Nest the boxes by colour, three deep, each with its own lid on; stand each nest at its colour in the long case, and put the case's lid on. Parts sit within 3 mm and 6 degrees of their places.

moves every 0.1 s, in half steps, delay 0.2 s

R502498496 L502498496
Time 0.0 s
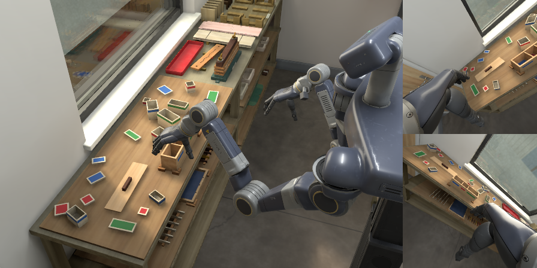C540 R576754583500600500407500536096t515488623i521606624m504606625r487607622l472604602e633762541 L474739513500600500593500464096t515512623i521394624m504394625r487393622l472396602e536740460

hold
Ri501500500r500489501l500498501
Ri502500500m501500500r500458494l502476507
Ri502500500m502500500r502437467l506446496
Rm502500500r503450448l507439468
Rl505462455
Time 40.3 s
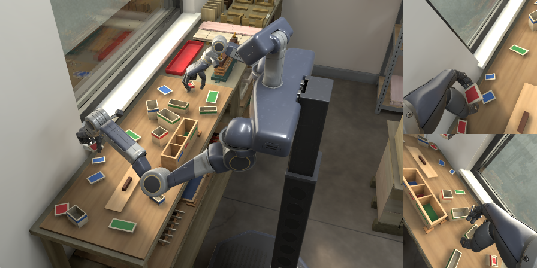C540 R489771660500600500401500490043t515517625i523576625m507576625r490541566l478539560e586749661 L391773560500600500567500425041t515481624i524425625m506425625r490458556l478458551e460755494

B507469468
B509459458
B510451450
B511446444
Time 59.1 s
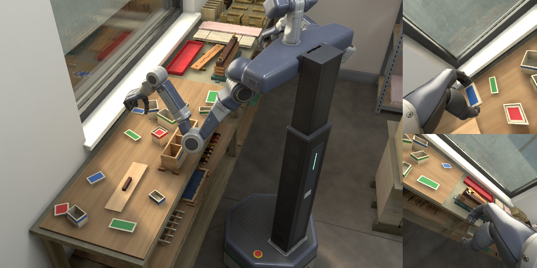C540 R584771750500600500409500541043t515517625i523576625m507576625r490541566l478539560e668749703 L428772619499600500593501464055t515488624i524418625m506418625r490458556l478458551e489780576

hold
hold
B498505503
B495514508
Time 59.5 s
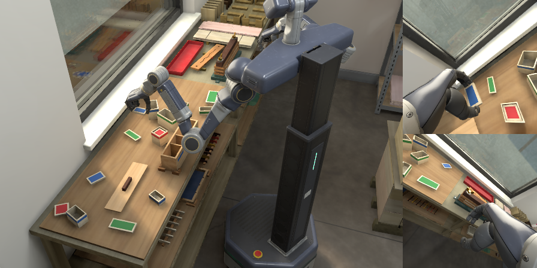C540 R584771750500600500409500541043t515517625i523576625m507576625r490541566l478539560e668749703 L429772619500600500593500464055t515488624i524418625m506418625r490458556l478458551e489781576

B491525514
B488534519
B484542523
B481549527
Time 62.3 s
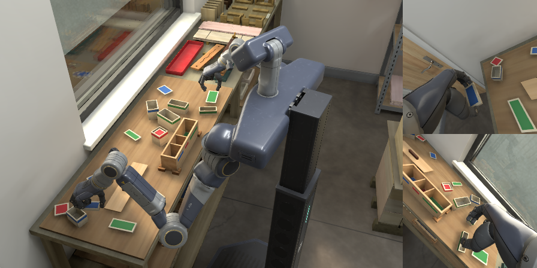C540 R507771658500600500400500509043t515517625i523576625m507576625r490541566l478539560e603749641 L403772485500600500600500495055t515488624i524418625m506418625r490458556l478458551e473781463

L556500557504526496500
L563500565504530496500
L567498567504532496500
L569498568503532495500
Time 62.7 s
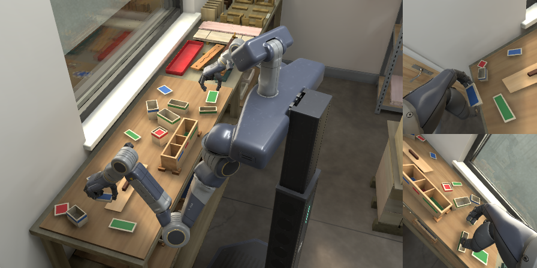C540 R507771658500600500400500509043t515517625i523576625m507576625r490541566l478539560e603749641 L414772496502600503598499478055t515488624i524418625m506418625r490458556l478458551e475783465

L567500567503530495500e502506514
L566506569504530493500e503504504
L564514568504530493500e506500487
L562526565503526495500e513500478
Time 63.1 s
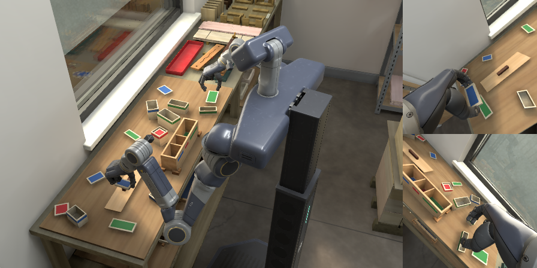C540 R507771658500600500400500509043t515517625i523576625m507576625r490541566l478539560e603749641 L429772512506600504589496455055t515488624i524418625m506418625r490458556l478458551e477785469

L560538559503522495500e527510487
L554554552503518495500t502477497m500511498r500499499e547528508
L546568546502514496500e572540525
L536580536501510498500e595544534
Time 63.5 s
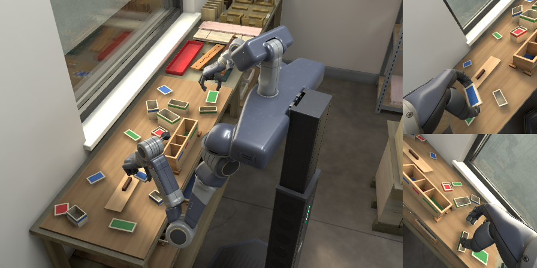C540 R507771658500600500400500509043t515517625i523576625m507576625r490541566l478539560e603749641 L442780527511599503579493439055t515488624i524418625m506418625r490458556l478458551e480786467

L526586524503508499500
L517584515502506501500
L511578510
L507564504500502500500
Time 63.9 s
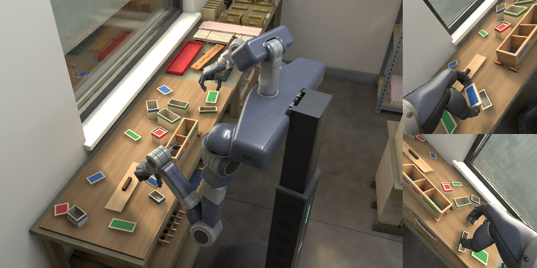C540 R507771658500600500400500509043t515517625i523576625m507576625r490541566l478539560e603749641 L449798534513599504574493433055t515488624i524418625m507418625r490457555l478458551e501796474

L503546499
L501528498
L502514496
L500506496
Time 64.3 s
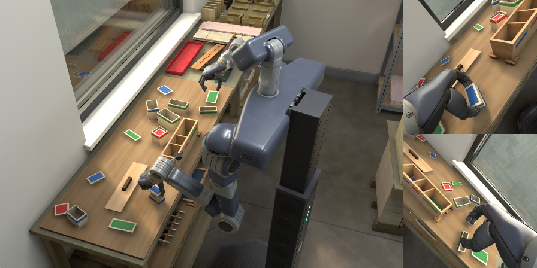C540 R508771658500600500400500509043t515517625i523576625m507576625r490541566l478539560e603749641 L450811536513599504573493432055t515488624i524418625m507418625r490457555l478458551e523798491

hold
L501500498
hold
hold
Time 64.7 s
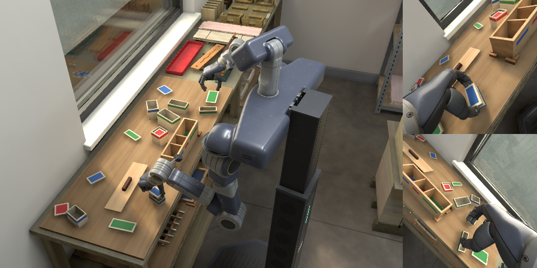C540 R507771658500600500400500509043t515517625i523576625m507576625r490541566l478539560e603749641 L450812535513599503573493432055t515488624i524418625m507418625r490457555l478458551e524798492

hold
hold
hold
L500500496
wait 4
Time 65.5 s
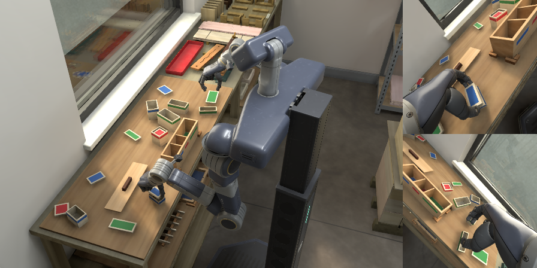C540 R507771658500600500400500509043t515517625i523576625m507576625r490541566l478539560e603749641 L450812535513599503573493432055t515488624i524418625m507418625r490457555l478458551e524797493

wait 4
L500502496504500500500
L501504494506500501500
L501506494
L500508496502500501500
L497506496
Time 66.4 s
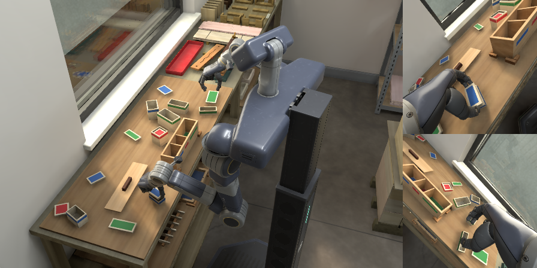C540 R507771658500600500400500509043t515517625i523576625m507576625r490541566l478539560e603749641 L450813535513599506573495432055t515488624i524418625m507418625r490457555l478458551e526797495

L495504497
L498504499498500508500
L503508499496500516500
L509512500495500518500
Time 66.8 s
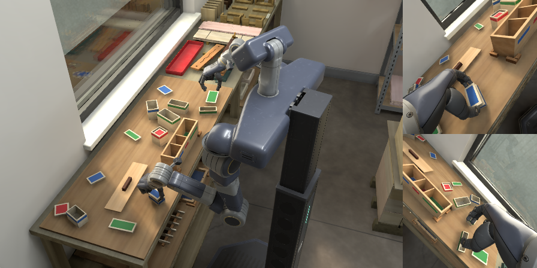C540 R507771658500600500400500509043t515517625i523576625m507576625r490541566l478539560e603749641 L449814535512599506573496432055t515488624i524418625m507418625r490457555l478458551e527797496

L509518500495500515500
L507516499
hold
L502510496
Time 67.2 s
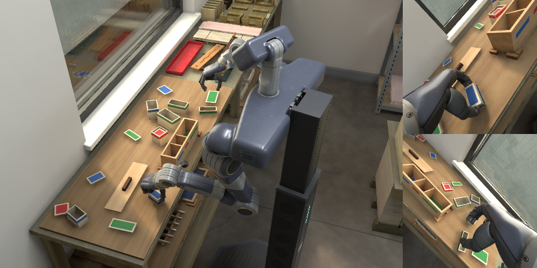C540 R508771658500600500400500509043t515517625i523576625m507576625r490541566l478539560e603749641 L450816535499600503573503432055t515488624i524418625m507418625r490457555l478458551e538793504

hold
L502504496
L497482496500500500500
L489456495
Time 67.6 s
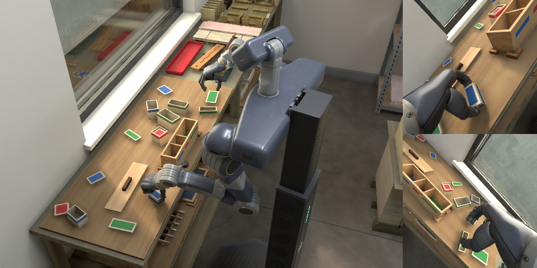C540 R508771658500600500400500509043t515517625i523576625m507576625r490541566l478539560e602749641 L450816535499600503573503432055t515488624i524418625m507418625r490457555l478458551e538793504

L476444490
L465448485501498498500
L458456481
L443464476502500496500
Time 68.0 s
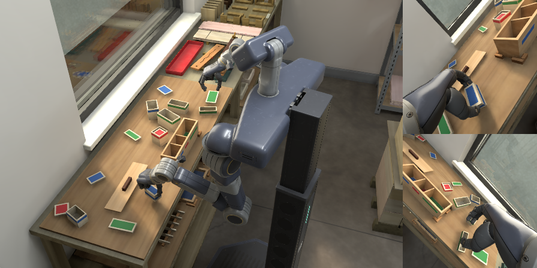C540 R508771658500600500400500509043t515517625i523576625m507576625r490541566l478539560e602749641 L446807534499600503573503432055t515488624i524418625m507418625r490457555l478458551e529796497

L426468474502500496500e370476401
L412474469502498496500
L404480468502498496500
L401486466502498496500
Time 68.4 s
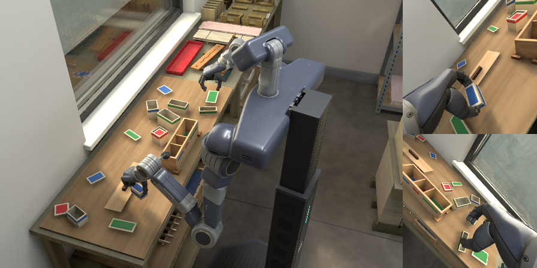C540 R507771658500600500400500509043t515517625i523576625m507576625r490541566l478539560e603749641 L432799529502600503574501433055t515488624i524418625m507418625r490457555l478458551e501796473

L401492466502498496500
L402496464502498496500
L402500464504498497500
L402502464504498497500
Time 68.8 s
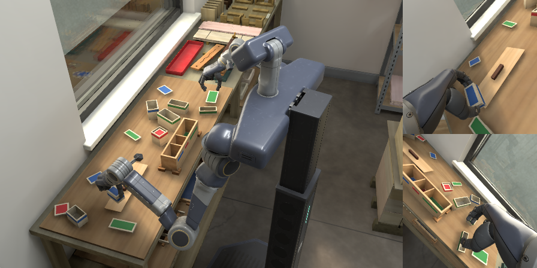C540 R507771658500600500400500509043t515517625i523576625m507576625r490541566l478539560e603749641 L407797521506600504575498434055t515488624i524418625m507418625r490457555l478458551e478784464

L402502464502498496500
L407504467501498498500
L414508470501498498500
L434514476501498498500e459460506
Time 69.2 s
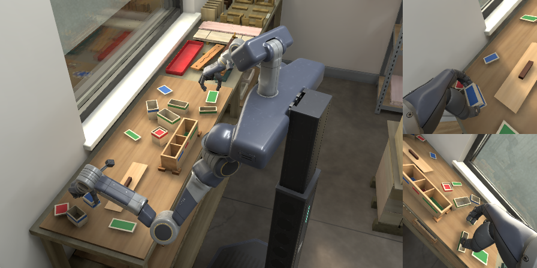C540 R507771658500600500400500509043t515517625i523576625m507576625r490541566l478539560e603749640 L388797514510599506575497434055t515488624i524418625m507418625r490457555l478458551e468776463

L457516483500498500500
L479516489
L494512495
hold
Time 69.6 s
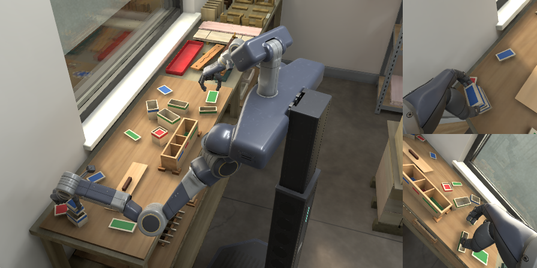C540 R507771658500600500400500509043t515517625i523576625m507576625r490541566l478539560e603749641 L375800510511599507576496435055t515488624i524418625m507418625r490457555l478458551e459768464

L503504499
hold
hold
hold
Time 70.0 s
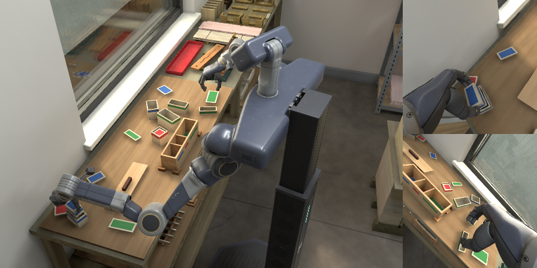C540 R507771658500600500400500509043t515517625i523576625m507576625r490541566l478539560e603749640 L374802509511599507576496435055t515488624i524418625m507418625r490457555l478458551e458768465

hold
hold
L504498500
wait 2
L500502500
L500506500498500499500
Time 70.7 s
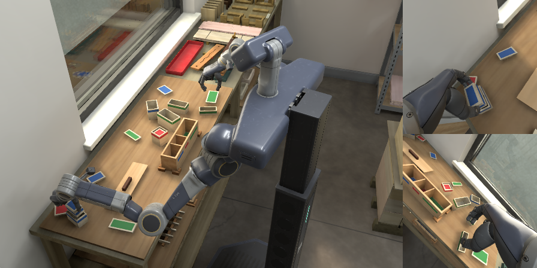C540 R507771658500600500400500509043t515517625i523576625m507576625r490541566l478539560e603749641 L374802510511599507576496435055t515488624i524418625m507418625r490457555l478458551e459768465

L502508501
L503506499
L499504497
L495502497501500503500
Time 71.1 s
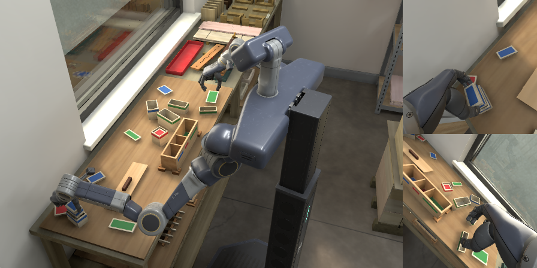C540 R507771658500600500400500509043t515517625i523576625m507576625r490541566l478539560e603749641 L374803510511599506576495435055t515488624i524418625m507418625r490457555l478458551e459768465

L500506500497500510500
L511510501494500517500
L511506501
L504500500500500504500
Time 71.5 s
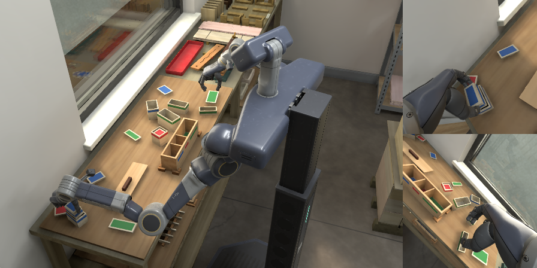C540 R507771658500600500400500509043t515517625i523576625m507576625r490541566l478539560e603749641 L373805510508600505576497436055t515488624i524418625m507418625r490457555l478458551e460769465

hold
hold
L504510500498500504500
L507518499499502506500
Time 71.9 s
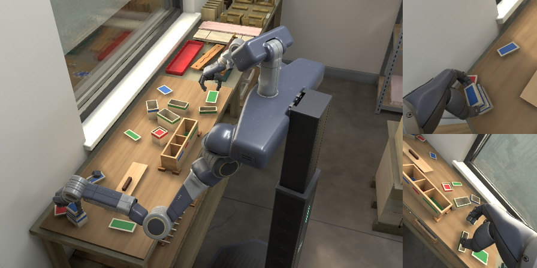C540 R507771658500600500400500509043t515517625i523576625m507576625r490541566l478539560e603749641 L374805510502600504576501436055t515488624i524418625m507418625r490457555l478458551e462772465

L507518499
L503514499499500502500
L501508498
hold
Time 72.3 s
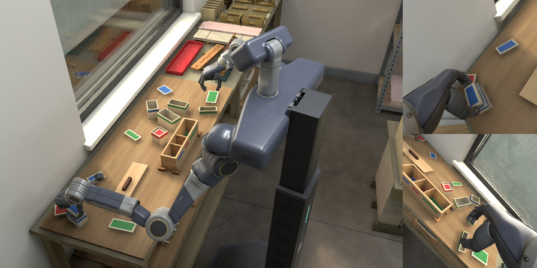C540 R507771658500600500400500509043t515517625i523576625m507576625r490541566l478539560e603749641 L375809510499600503576503435055t515488624i524418625m507418625r490457555l478458551e465775465

L503500499
hold
hold
L501496498t501483498i499509500m500508499
L500494500t500494500i500503500m500503500
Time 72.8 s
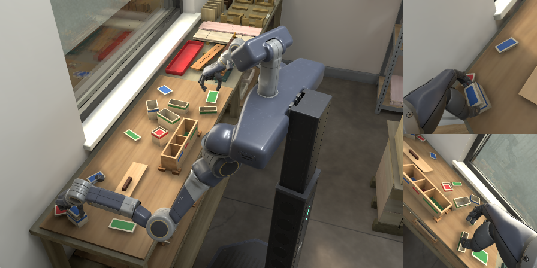C540 R507771658500600500400500509043t515517625i523576625m507576625r490541566l478539560e603749641 L375810510499600503576502435055t515488624i524418625m507418625r490457555l478458551e465775465

Lt500501500i500499500m500499500
Lt500502500i500498500m500498500
Lt500503500i500497500m500497500
Lt500504500i500496500m500496500
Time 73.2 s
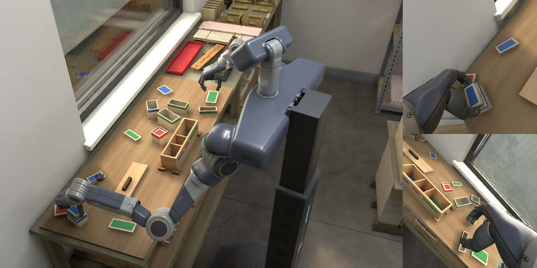C540 R507771658500600500400500509043t515517625i523576625m507576625r490541566l478539560e603749641 L375809510499600503576502435059t515490625i524416626m507416625r490457555l478458551e465775465

Lt500504500r500501504l500501504
Ll500501503
L501496498t500504500i500496500m500496500r500502507l501502506
L500476500500498500500t500506500i500494500m500494500r500501503l500501503
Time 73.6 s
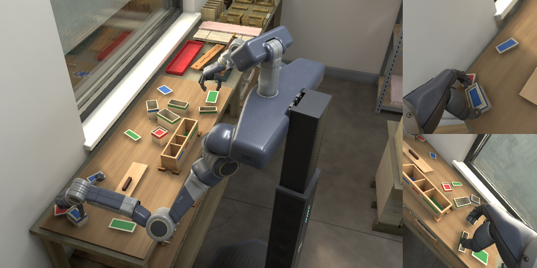C540 R507771658500600500400500509043t515517625i523576625m507576625r490541566l478539560e603749641 L375809510499600503576502435067t515494625i524412626m507412625r490458558l478459553e465775465

L496456503500492500500r500500502l500500503
L489452508500482500500r500500502l500500502
L482458513500472500500
L478470513498468499500r500500502e478480509
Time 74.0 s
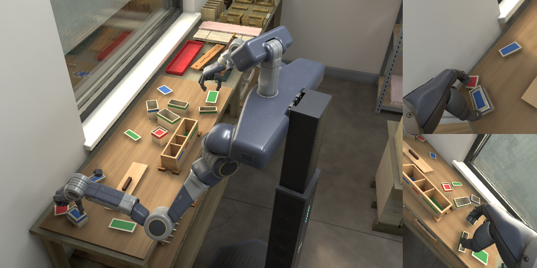C540 R507771658500600500400500509043t515517625i523576625m507576625r490541566l478539560e603749641 L374803511499600503579502439078t515500625i524407626m507407625r490459562l478460557e463773465

L478482513498466499500r500500502l501500501
L479488512500464500500
L479492514500462500500
L478496513500462500500
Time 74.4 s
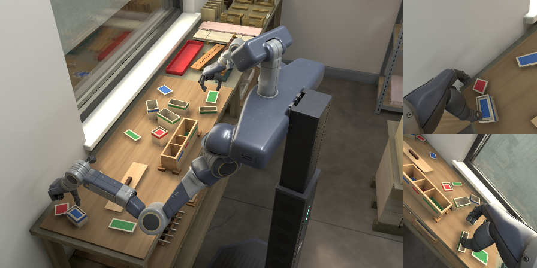C540 R507771658500600500400500509043t515517625i523576625m507576625r490541566l478539560e603749641 L368797514499600502593501464079t515500625i524406626m507406625r490459565l479461559e458769468

L478498513500464500500
L479502512498464499500
L479506512498464499500
L478514513500464500500
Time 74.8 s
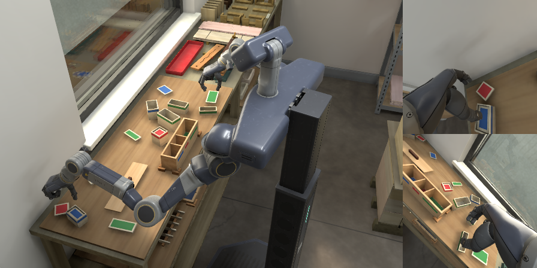C540 R507771658500600500400500509043t515517625i523576625m507576625r490541566l478539560e603749641 L363797517500600501599501488079t515500625i524406626m507406625r490459565l479460559e455768473

L478524513500464500500
L478542513500470500500
L481560511500476500500
L488558505500484500500
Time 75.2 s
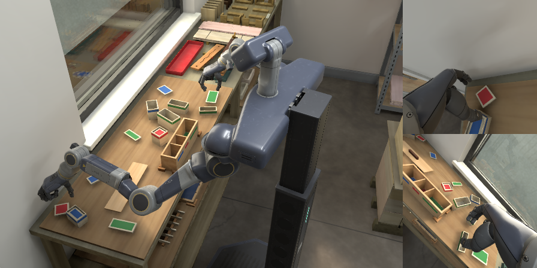C540 R507771658500600500400500509043t515517625i523576625m507576625r490541566l478539560e603749641 L358802520500600501599500515079t515500625i524406626m507406625r490459565l479460559e451764481

L496546503
L502528501
L504514497499500502500
L501506498
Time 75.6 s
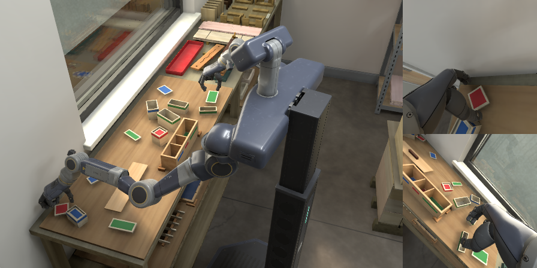C540 R507771658500600500400500509043t515517625i523576625m507576625r490541566l478539560e603749640 L356814522501600501597499525079t515500625i524406626m507406625r490459565l479460559e450764488

L501502498
hold
hold
L504516497t500492500i500508500m499508500
L504532497t500489500i500511500m499512500
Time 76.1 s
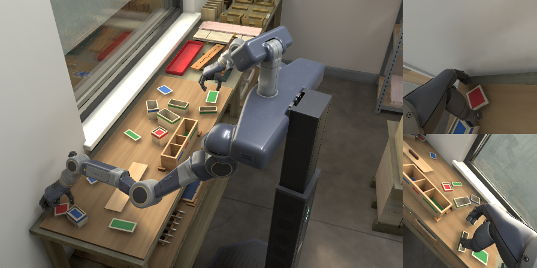C540 R507771658500600500400500509043t515517625i523576625m507576625r490541566l478539560e603749640 L355815522500600500597500524079t515500625i524406626m507406625r490459565l479460559e451764489

L503530499t500489500i500511500m500512500
L501518498t500490500i500511500m500511500
L501508498t500492500i500505500m500505500
Lt500502500i500501500m500501500
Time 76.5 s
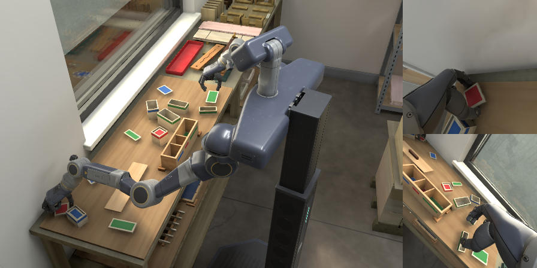C540 R507771658500600500400500509043t515517625i523576625m507576625r490541566l478539560e603749640 L356821522500600500597500524056t515489625i524418626m506419626r490459565l479460559e451765490

L504502497t500493500i500503500m500503499
Lt501485498i499507499m500508498r500500497l500500497
L501500498t501478496i499510498m500510497
Lr500500497
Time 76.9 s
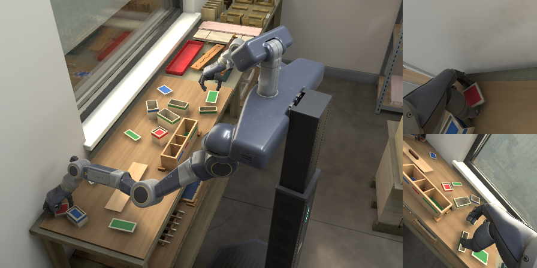C540 R507771658500600500400500509043t515517625i523576625m507576625r490541566l478539560e603749640 L356821522500600500597500525054t515489625i524420626m506421626r490459565l479460559e451765490

Lt501477496i499512498m500512497r500500497l501499498
Ll501499498
Lr500500497l500499498
hold
L501494498m499512498r500499497l500500498
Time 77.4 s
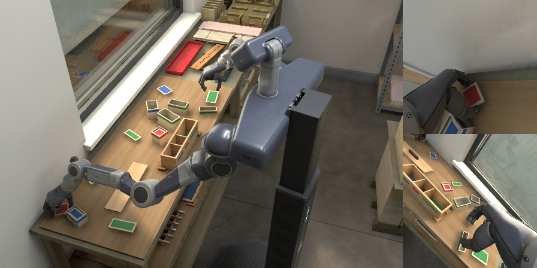C540 R507771658500600500400500509043t515517625i523576625m507576625r490541566l478539560e603749640 L356821522500600500597500525051t515487624i524422625m507422625r490459560l479460555e451765490

L503476499e495490493
L503454499l500499498
L504430500r499499498
L508414506500502500500
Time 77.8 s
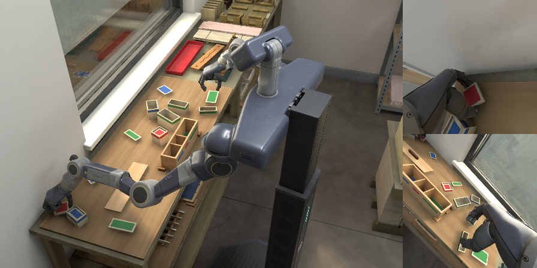C540 R507771658500600500400500509043t515517625i523576625m507576625r490541566l478539560e603749640 L356818522500600500597500525051t515487624i524422625m506422625r491459557l479459553e451764489

L524416523501508498500
L542432546501512498500
L556462562501516498500
L566488573501520498500e511518505
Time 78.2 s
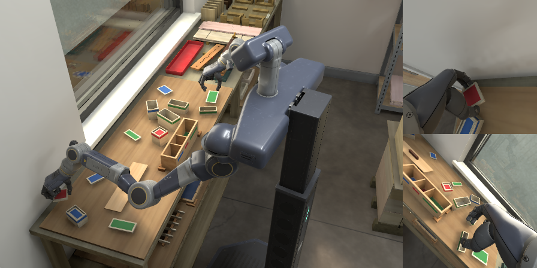C540 R507771658500600500400500509043t515517625i523576625m507576625r490541566l478539560e603749640 L359801526500600501598500521051t515487624i524422625m506422625r490458556l478458552e450762486

L569498577504522497500e512518508
L569500577504522497500e512518513
L570500575501522498500e511516519
L570500575501520498500e509512522
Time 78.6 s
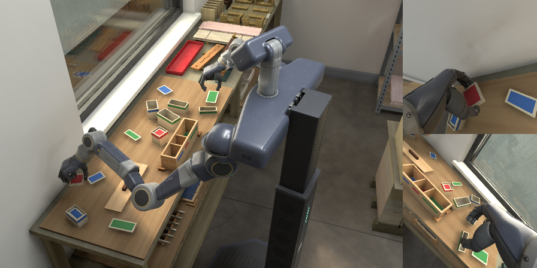C540 R507771658500600500400500509043t515517625i523576625m507576625r490541566l478539560e603749640 L373798542501600502600499506051t515487624i524422625m506422625r490458556l478458551e452766487

L569498577504520497500
L569498577504522497500
L570500575502522496500
L570500575502522496500
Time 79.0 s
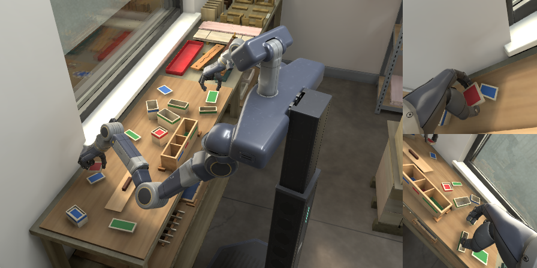C540 R507771658500600500400500509043t515517625i523576625m507576625r490541566l478539560e603749640 L389798560503600503599498489051t515487624i524422625m506422625r490458556l478458551e455769491

L567498576501520498500e502496532
L567498576501520498500e501492534
L567498576502522496500e504494538
L569498577504522497500e504494540
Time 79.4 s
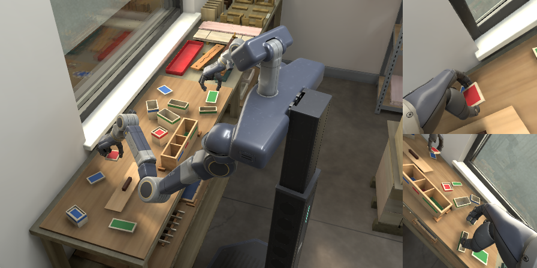C540 R507771658500600500400500509043t515517625i523576625m507576625r490541566l478539560e603749640 L404798577505600503596496473051t515487624i524422625m506422625r490458556l478458551e456770498

L568498574504522497500
L568500574502522496500
L568500574501520498500
L569498577501520498500
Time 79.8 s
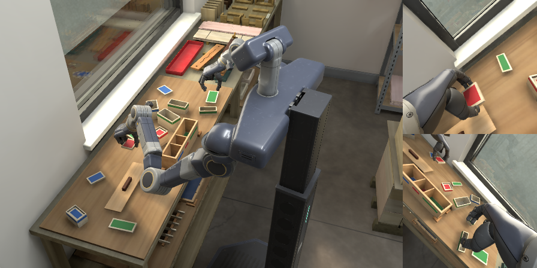C540 R507771658500600500400500509043t515517625i523576625m507576625r490541566l478539560e603749640 L419798595508600503590494457051t515487624i524422625m506422625r490458556l478458551e457769507

L569500577502520496500
L566502573502520496500e512478551
L562504569501520498500e513478549
L556506562501518498500e519482547
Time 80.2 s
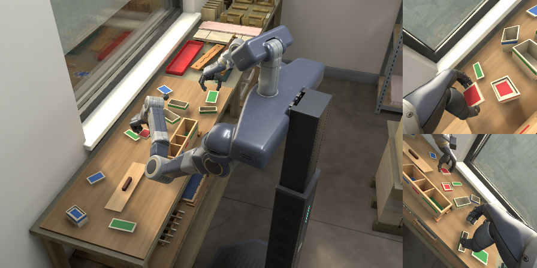C540 R508771658500600500400500509043t515517625i523576625m507576625r490541566l478539560e603749640 L434798613510599502582493444051t515487624i524422625m506422625r490458556l478458551e460766519

L546510547503512499500e520490537
L529512530503508499500e515494523
L514514512
L504510500
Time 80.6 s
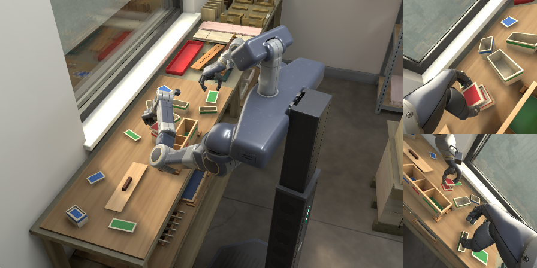C540 R508771658500600500400500509043t515517625i523576625m507576625r490541566l478539560e603749641 L445800626511599501575492434051t515487624i524422625m506422625r490458556l478458551e464762529

L500506496
hold
hold
hold
